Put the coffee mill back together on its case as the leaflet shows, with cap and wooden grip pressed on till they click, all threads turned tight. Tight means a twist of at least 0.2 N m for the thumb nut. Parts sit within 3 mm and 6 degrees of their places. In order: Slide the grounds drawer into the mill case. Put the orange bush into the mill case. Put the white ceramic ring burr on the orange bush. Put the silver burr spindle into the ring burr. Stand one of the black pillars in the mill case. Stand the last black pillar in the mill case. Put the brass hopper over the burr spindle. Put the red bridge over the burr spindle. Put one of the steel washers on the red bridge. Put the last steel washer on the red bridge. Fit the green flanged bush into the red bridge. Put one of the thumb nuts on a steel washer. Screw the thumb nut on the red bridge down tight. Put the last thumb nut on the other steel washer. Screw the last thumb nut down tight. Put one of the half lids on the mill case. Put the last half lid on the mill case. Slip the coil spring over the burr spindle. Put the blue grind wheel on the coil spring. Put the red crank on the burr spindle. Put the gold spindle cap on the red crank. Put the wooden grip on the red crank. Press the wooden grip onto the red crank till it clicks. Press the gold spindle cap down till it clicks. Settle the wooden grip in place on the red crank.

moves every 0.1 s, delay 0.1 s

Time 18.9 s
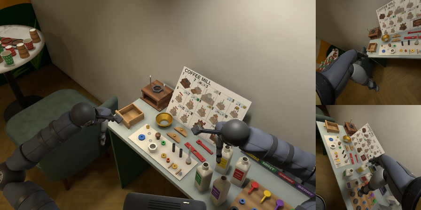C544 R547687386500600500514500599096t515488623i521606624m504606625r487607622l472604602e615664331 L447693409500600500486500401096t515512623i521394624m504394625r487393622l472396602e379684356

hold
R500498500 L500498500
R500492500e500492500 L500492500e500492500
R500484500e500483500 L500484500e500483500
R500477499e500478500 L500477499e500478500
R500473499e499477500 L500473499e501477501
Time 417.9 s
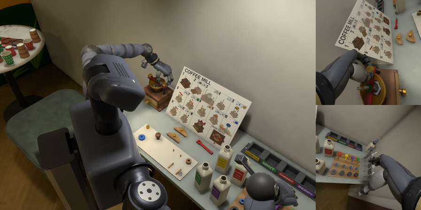C544 R582701342500600500591500541096t515488623i521606624m504606625r487607622l472604602e531672258 L503744541500600499404500527018t516470624i524437626m506436625r490459564l479461557e417675510

L500500501500520500500t501476491i498515495l500500498
L500500501500520500500t501474490m500512495r500500497l500500498
L499500500500520500500i497516494l500500498
L499500500500520500500t499471488i496518493m500513494r500500497l500499498
L499500500500520501500t498470486i496519492m500514493l500499498
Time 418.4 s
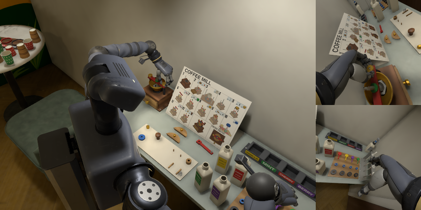C544 R582701342500600500591500541096t515488623i521606624m504606625r487607622l472604602e531672258 L503744542500600500419501558016t519468624i525437626m505438625r490460560l479460554e426678512

L499500500500520501500i497520492r500499498
L499500500500520500500l500499499
L499499500500515500500
L499499499500508500500t494471487r499499499l500499499
L499499499
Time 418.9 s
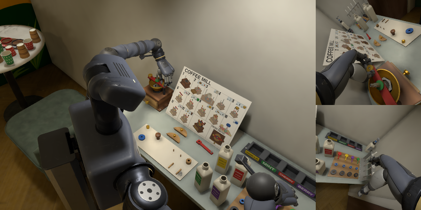C544 R582701342500600500591500541096t515488623i521606624m504606625r487607622l472604602e531672258 L503745542500600499442501582014t522467623i526437625m505439624r491459557l478459552e436681513

hold
Lt492472487r500499499
Lt495485495i497510497m501507497
Lt501500500i500500501m500501500r500501500
Lt500501500i500498500m500499500r500501501
Lt500502500i500498500m500497500
Lt499503500i500497499m500496500
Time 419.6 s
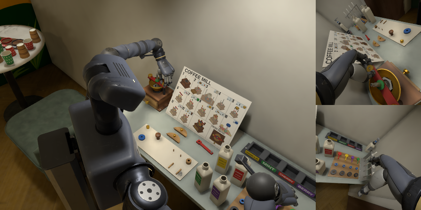C544 R582701342500600500591500541096t515488623i521606624m504606625r487607622l472604602e531672258 L503744542500600499444501583017t523469623i526435626m504438625r490458557l478458551e437681513

Lt499503500i500497500
Lm500498500
Li500499500
hold
Lt499501500i500499500l500500501
Lt496502501i499499500m501500500r500500503l500501501
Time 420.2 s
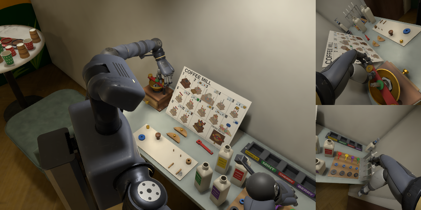C544 R582701342500600500591500541096t515488623i521606624m504606625r487607622l472604602e531672258 L503744542500600499445501583024t522472623i526432626m504433625r490458557l478458551e437681513

Lt495502501i498500500m501499501r500501504l501502505
Lt495502501m501499501l500501503
Lm501499500r500501506l501501505
L500499500t498500500l500501504
L500498500t499500500r500500504
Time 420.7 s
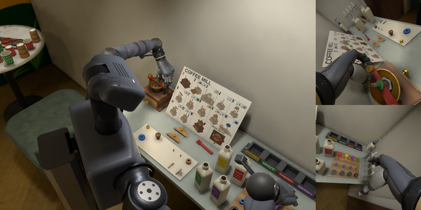C544 R582701342500600500591500541096t515488623i521606624m504606625r487607622l472604602e531672258 L503744542500600499444501583028t516475624i524432626m506432625r490460563l478460556e437681513

L500493500t499500500
L500486500l501500501
L500480500
L499477500e498490502
L500479500
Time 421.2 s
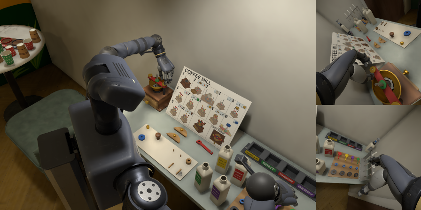C544 R582701342500600500591500541096t515488623i521606624m504606625r487607622l472604602e531672258 L503738542500600499444501583028t515475624i524432626m506432625r490460566l479461559e436679513

L500484500
L500491500
hold
hold
hold
hold
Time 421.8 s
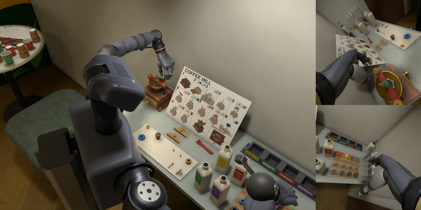C544 R582701342500600500591500541096t515488623i521606624m504606625r487607622l472604602e531673258 L503732542500600499445501583028t515475624i524432626m506432625r490460566l479461559e435677513

hold
Re502508501 L501495497500499500500t500497499i499502499e497504500
L503491492500498500500t500490498i499505499m500503499r500500499l500500499
L507494481500496500500t500497500i499502500m500501500r500500501l500500501
L512501471500493500500t501491498i499504499m500504499r500500498l500500499
L515512461500491500500t500504501i500499501m500500501r500500501l500500501
L518518456500490500500
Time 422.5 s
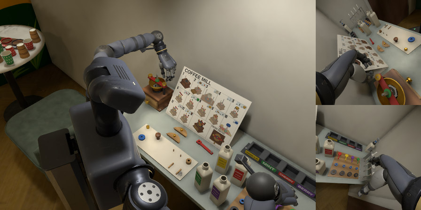C544 R582701342500600500591500541096t515488623i521606624m504606625r487607622l472604602e532675259 L506730534500600499439500580019t515469623i523435625m506434624r490460566l479461559e430677512

L518523454500490500500i501498501r500500501
L518525454500490500500
L518526455500490499500
L518527455499490499500
L517529456499490500500
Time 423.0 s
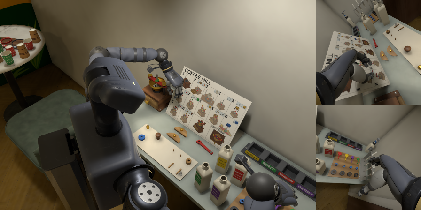C544 R582701342500600500591500541096t515488623i521606624m504606625r487607622l472604602e532675259 L516742511499600500426499567023t515472624i524434626m506434625r490460566l479461560e426679512

L517530458500490500500e513504502
L516530462500491499500e515504502
L514530466500492499500e516508501
L509530475500494500500
L505527484
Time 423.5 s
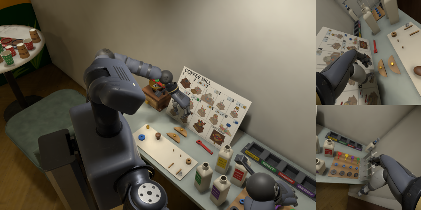C544 R582701342500600500591500541096t515488623i521606624m504606625r487607622l472604602e532675259 L525758489499600500415500553023t515472624i524434626m506434625r490460566l479461560e432683512

L502521493
L501515498500499499500
L500508501
hold
hold
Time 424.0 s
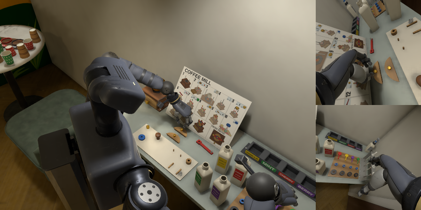C544 R582701342500600500591500541096t515488623i521606624m504606625r487607622l472604602e532675259 L527769485500600500414500550023t515472624i524434626m506434625r490460566l479461560e437686512

hold
hold
L500503500
L500507500
L500514500
L500519500
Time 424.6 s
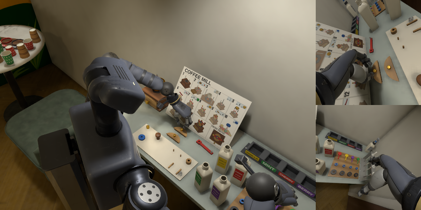C544 R582701342500600500591500541096t515488623i521606624m504606625r487607622l472604602e532675259 L527770485500600500414500550023t515472624i524434626m506434625r490460566l479461560e437687512

L500520500
L500516500
L500510500
L500505500
hold
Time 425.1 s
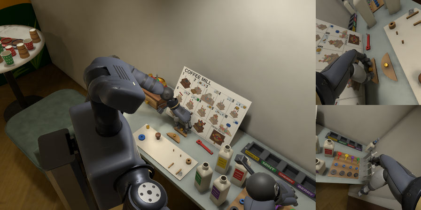C544 R582701342500600500591500541096t515488623i521606624m504606625r487607622l472604602e532675259 L527779485500600500414500551023t515472624i524434626m506434625r490460566l479461560e440691511

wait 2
Lt500495500i500506500m500505500
hold
Lt500495500i500506500m500505500
Lt500496500i500506500m500505500
Lt500496500i500506500m500505500
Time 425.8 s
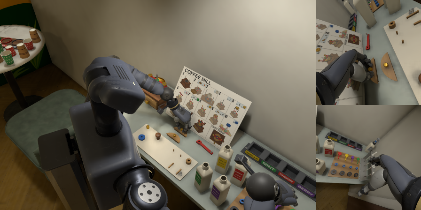C544 R582701342500600500591500541096t515488623i521606624m504606625r487607622l472604602e532675259 L527779485500600500414500551014t515468624i524440626m506439625r490460566l479461560e440691511

Lt500496500i500507500m500505500
Lt500501500i500504500m500505500
Lt500498499i499503499m500501499
Lt501492498i499504498m500502498r500500498l500500499
Lt501487496i499505498m500503498r500500497l501500497
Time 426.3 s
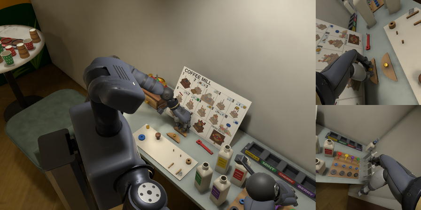C544 R582701342500600500591500541096t515488623i521606624m504606625r487607622l472604602e532675259 L527779485500600500414500551007t515467625i524446626m506444626r490460566l479461560e440691511

Lr500500497
Li498506498m500505498r500500497l501499497
Lr500500497l501500497
Lt501491497r500500497
Lr500500497l500500498
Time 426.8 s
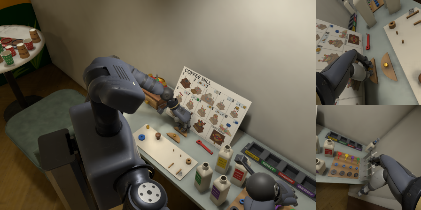C544 R582701342500600500591500541096t515488623i521606624m504606625r487607622l472604602e532675259 L527779485500600500414500551005t515464624i524446626m506443625r490460562l479460556e440691511

L500498500
L500496500r500499497l500500498
L500491501
L499485503l500499498
L496477509
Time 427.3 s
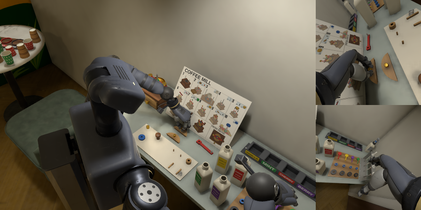C544 R582701342500600500591500541096t515488623i521606624m504606625r487607622l472604602e532675259 L527777485500600500414500550005t515464624i524446626m506443625r491459558l479461553e439690512

L494470518r499499499
L490465527
L488462533r499499499l500499499
L487461537
L486461538
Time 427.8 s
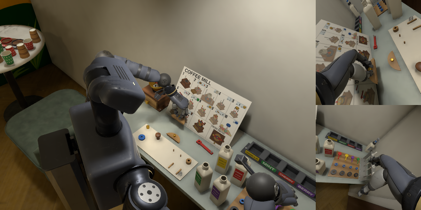C544 R582701342500600500591500541096t515488623i521606624m504606625r487607622l472604602e532675259 L523761496500600500414500550005t515464624i524446626m506443625r490458557l478459551e430683512

L486462540
L485464540500500501500
L485465541
L485466542
L485466543
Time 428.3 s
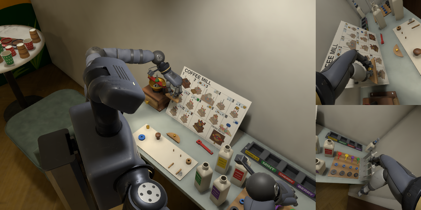C544 R582701342500600500591500541096t515488623i521606624m504606625r487607622l472604602e532675259 L515741517500600500414500551005t515464624i524446626m506443625r490458556l478458551e421678511

L485468543
L484471544
L484475546e511495503
L484482545
L486492541
